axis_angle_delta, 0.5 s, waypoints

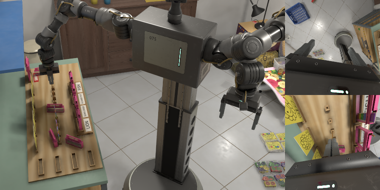R 164 -722 149, 0 -1 -100, -71 71 0, 2. L 409 433 572, 0 0 -100, 0 -100 0, 110. Base. Camera 1414 578 1439, -69 -37 -62, -49 87 2

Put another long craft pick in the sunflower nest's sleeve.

right position: 0.2 6.5 6.3; rotation: -0.10 -0.17 -0.98 0.3; gripper: 0.4
left position: 0.1 0.1 0.0
base: 0.0 0.0 0.0
